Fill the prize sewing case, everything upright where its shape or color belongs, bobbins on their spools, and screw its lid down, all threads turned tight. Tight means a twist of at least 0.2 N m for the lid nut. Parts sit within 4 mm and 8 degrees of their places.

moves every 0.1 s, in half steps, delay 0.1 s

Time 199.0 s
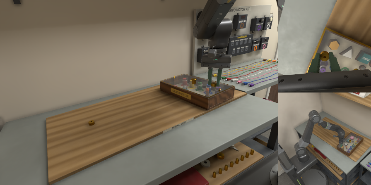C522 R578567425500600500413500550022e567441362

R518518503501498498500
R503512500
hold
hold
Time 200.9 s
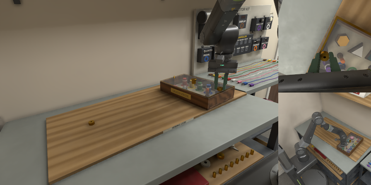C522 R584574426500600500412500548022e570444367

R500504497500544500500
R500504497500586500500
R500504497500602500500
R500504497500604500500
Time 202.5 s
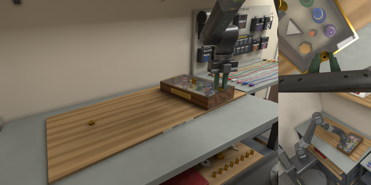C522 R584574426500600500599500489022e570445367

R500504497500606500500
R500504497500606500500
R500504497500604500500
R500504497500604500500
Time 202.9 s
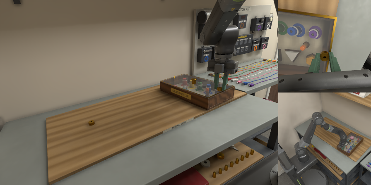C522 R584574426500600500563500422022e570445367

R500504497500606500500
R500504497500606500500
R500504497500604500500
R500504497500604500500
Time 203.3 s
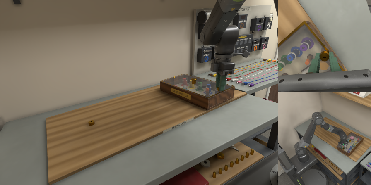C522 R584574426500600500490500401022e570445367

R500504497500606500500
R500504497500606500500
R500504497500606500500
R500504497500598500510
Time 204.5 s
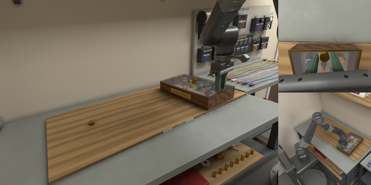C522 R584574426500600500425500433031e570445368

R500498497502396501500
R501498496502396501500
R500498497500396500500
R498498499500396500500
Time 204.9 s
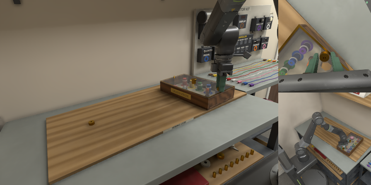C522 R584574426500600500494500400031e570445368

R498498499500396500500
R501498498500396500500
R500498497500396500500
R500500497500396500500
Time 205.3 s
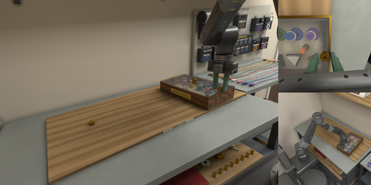C522 R584574426500600500567500426031e570445368

R500498497500396500500
R500498497500396500500
R500498497502396501500
R500500497502396501500
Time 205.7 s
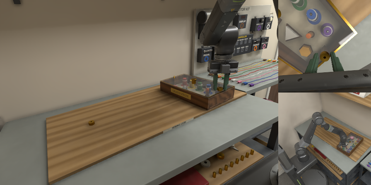C522 R584574426500600500600500495031e570445368

R500498497500396500500
R500498497501396498500
R500498497501396498500
R500498497500396500500
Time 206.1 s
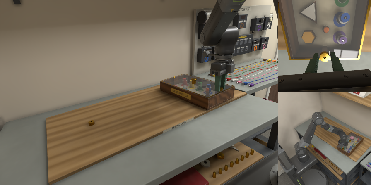C522 R584574426500600500575500567031e570445368

R498498499500396500500
R501498498500396500500
R500498497500396500500
R500498497500396500500
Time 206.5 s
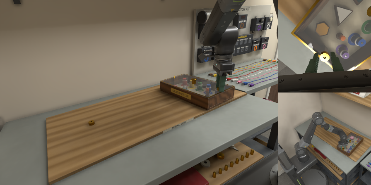C522 R584574426500600500505500600031e570445368

R500498497502396501500
R500500497502396501500
R500500497500396500500
R498498499500404500500
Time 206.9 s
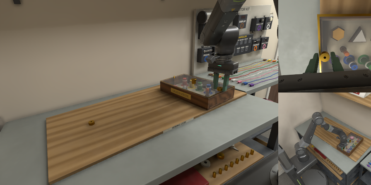C522 R584574426500600500433500574031e570445368

R498498499500440500500
R500498497500478500500
hold
R501498498502500501486
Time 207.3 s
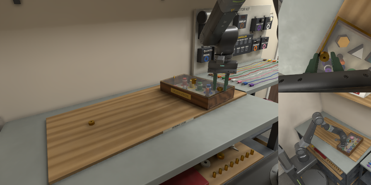C522 R584574426500600499411500545031e570445368

hold
R500498497
hold
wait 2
R500498497500544500500
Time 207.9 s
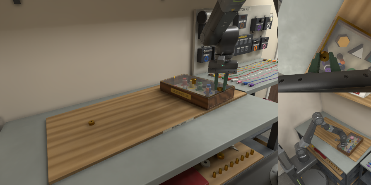C522 R584574426499600500411499545023e570445368

R500498497498588499500
R500498497498604499500
R500498497500604500500
R500498497500604500500
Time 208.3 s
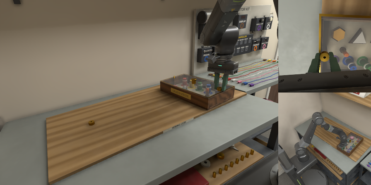C522 R584574426500600500445500584023e570445368

R500498497498604499500
R500498497498604499500
R500498497500604500500
R500498497500604500500
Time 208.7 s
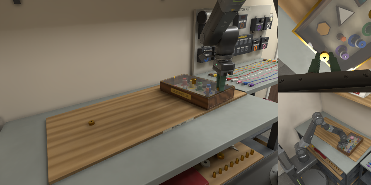C522 R584574426500600500520500598023e570445368

R500498497500604500500
R500498497500606500500
R500498497500606500500
R500498497500604500500
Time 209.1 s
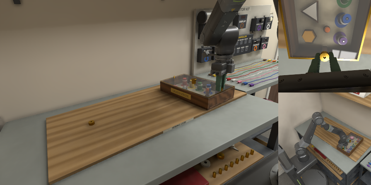C522 R584574426500600500584500555023e570445368

R500498497500598500500
R500498497500576500500
R500498497500550500500
R500498497500538500500
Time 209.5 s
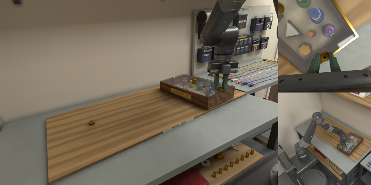C522 R584574426500600500599500488023e570445368

R500498497500534500500
R500498497500534500500
R500498497500538500500
R500498497500562500500
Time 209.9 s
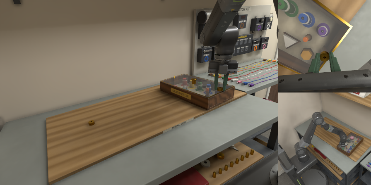C522 R584574426500600500592500462023e570445367

R500498497500590500500
R500498497500602500500
R500498497500604500500
R500498497500604500500
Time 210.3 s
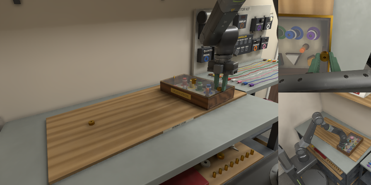C522 R584574426500600500555500416023e570445368

R500498497500604500500
R500498497500604500500
R500498497500604500500
R500498497500606500500
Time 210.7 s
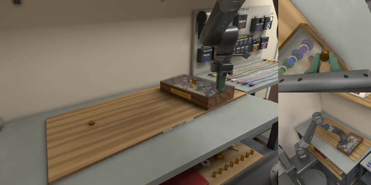C522 R584574426500600500479500402023e570445368

R500498497500606500500
R500498497500604500500
R500498497500596500510
R500498497500560500509
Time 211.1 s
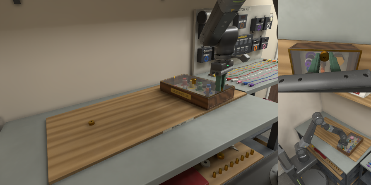C522 R584574426500600500416500446023e570445368

R500498497500522500500
hold
R500498497500498500500
R500498497500486500500
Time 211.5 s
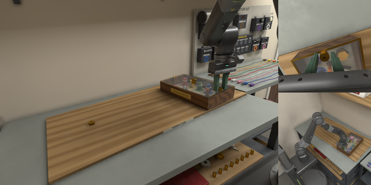C522 R584574426500600500404500471032e570445368

R500498497500472500500
R500498497500466500500
R498498499502464501500
R498498499502464501500
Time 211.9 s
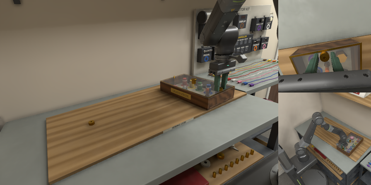C522 R584574426500600499411500455032e570445368

R500500497500462500500
R500500497500438500500
R500498497500410500500
R500496497500398500500
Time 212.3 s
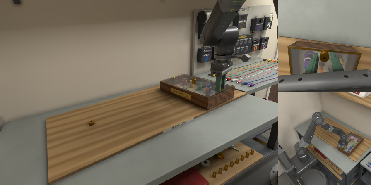C522 R584575426500600500432500426032e570445368

R500498497500396500500
R500498497500396500500
R500498497502396501500
R500498497502396501500
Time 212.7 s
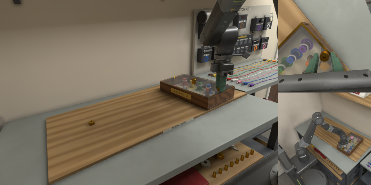C522 R584574426500600499503499400032e570445368

R501498498500396500500
R500498500500396500500
R498500499500396500500
R500498497500396500500
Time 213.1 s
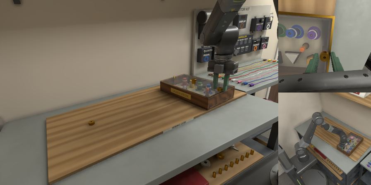C522 R584574426500600500573500432032e570445368

R500498497500396500500
R500498497502396501500
R500498497502396501500
R500498497501396498500
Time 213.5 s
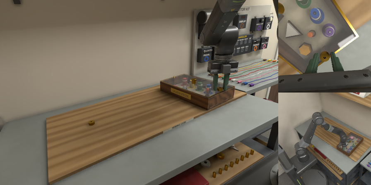C522 R584574426500600500600501503032e570445368

R500498497501396498500
R500498497500396500500
R500498497500396500500
R500498497500396500500
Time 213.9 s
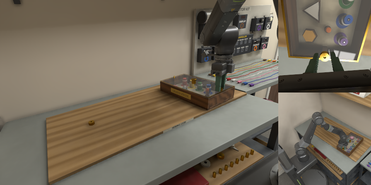C522 R584574426500600500568500573032e570445368

R500498497500396500500
R498498499500396500500
R498498499502402501500
R500498497502426501500
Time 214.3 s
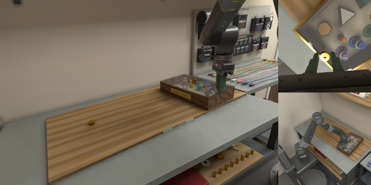C522 R584574426500600499497501600032e570445368

R502498497500450500500
R501498498501462498500
R498500499501466498500
R498498496500466500500
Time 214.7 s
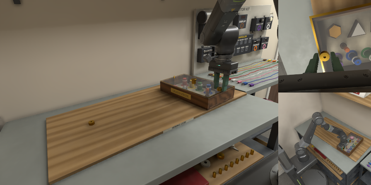C522 R584574426500600500454500589032e570445368

R500498497500466500500
R501498498500466500500
R500498497500466500500
R500498497500466500500
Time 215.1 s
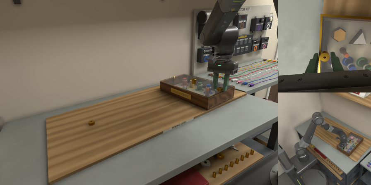C522 R584574426500600500433500574032e570445368

R500498497502466501500
R498498499502466501500
R500498497500470500500
R500498497500482500500
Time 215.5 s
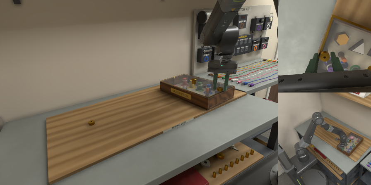C522 R584574426500600500416500554032e570445367

R500500497500494500500
hold
R500498497500500500486
hold
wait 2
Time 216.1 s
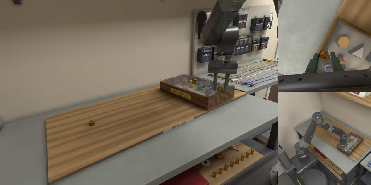C522 R584574426500600500411500546032e570445368

hold
hold
hold
hold
R500498497500544500500
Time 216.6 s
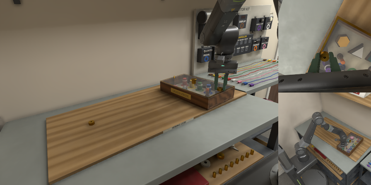C522 R584574426500600500411500547023e570445368

R500498497500588500500
R500498497500602500500
R500498497500602500500
R500498497500604500500
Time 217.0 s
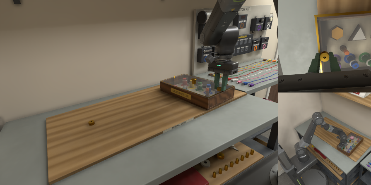C522 R584574426500600500454500589023e570445367

R500498497498604499500
R500498497500604500500
R500498497500604500500
R500498497500604500500
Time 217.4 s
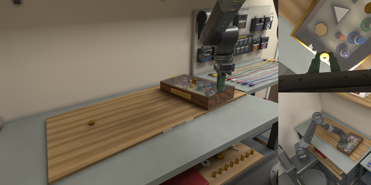C522 R584574426500600500530500595023e570445367

R500498497500604500500
R500498497500604500500
R500498497500604500500
R500498497500604500500
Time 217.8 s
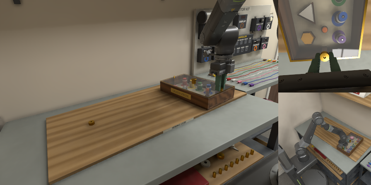C522 R584574426500600500589500546023e570445367

R500498497500604500500
R500498497499604502500
R500498497499604502500
R500498497500604500500
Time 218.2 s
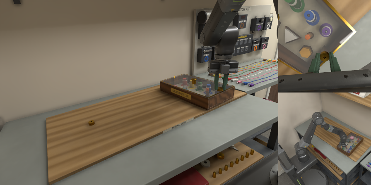C522 R584574426500600500595500470023e570445368

R500500497500604500500
R500498497500604500500
R500498497500604500500
R498498496500604500500
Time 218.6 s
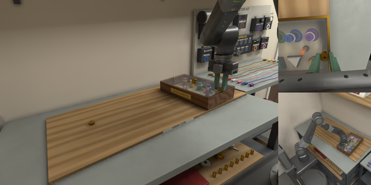C522 R584574426500600500546500411023e570445368

R498498496500604500500
R500498497500604500500
R500498497500604500500
R500498497500604500500
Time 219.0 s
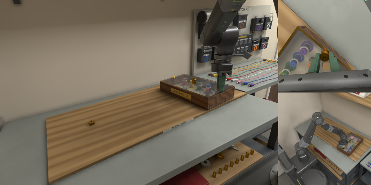C522 R584574426500600500470500405023e570445368

R500498497500604500500
R498498499500604500500
R498498499500598500510
R498498499500562500509
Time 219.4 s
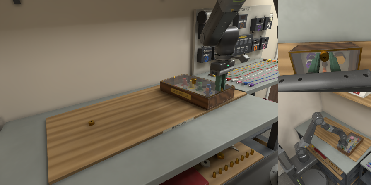C522 R584574426500600500412500453023e570445368

hold
hold
hold
R500500497
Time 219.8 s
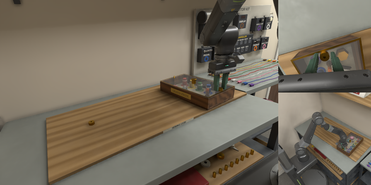C522 R584574426500600500405500470032e570445368

R501500496500492500500
R501498496500456500500
R500498497500418500500
R498498499500400500500
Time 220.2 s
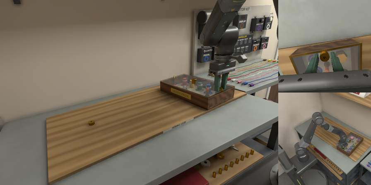C522 R584574426500600500414500449032e570445368

R498498499500396500500
R500498497500396500500
R501498496500396500500
R500498497500396500500
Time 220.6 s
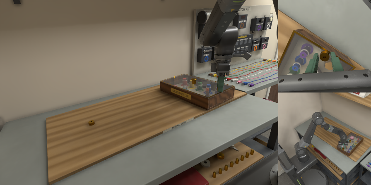C522 R584574426500600500475500403032e570445368

R500498497500396500500
R498498499500396500500
R500498497500396500500
R500498497500396500500
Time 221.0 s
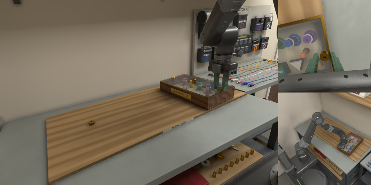C522 R584574426500600500550500414032e570445368

R500498497500396500500
R500498497500396500500
R500498497500396500500
R501498498500396500500
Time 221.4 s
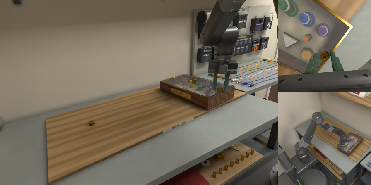C522 R584574426500600500597500475032e570445368

R500498500500396500500
R498498499500396500500
R498498496500396500500
R500498497500396500500
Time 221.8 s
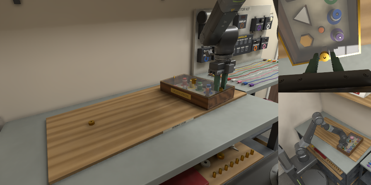C522 R584574426500600500586500550032e570445368

R500498497500396500500
R500500497500396500500
R500500497500396500500
R500498497502396501500
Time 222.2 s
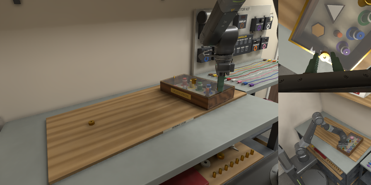C522 R584574426500600500525500597032e570445368

R500498497502396501500
R500498497500396500500
R501498498500396500500
R500498500500396500500
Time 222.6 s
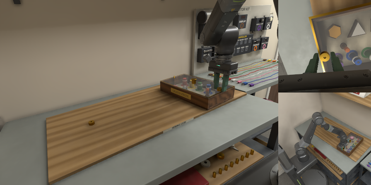C522 R584574426500600500450500586032e570445368

R500498497500404500500
R498498496502440501500
R500498497502478501500
hold
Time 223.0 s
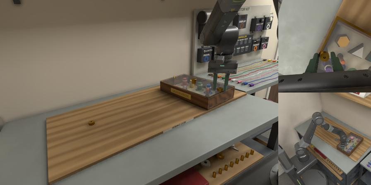C522 R584574426499600500411500546032e570445368

R500498497501500498486
hold
R500498497
hold
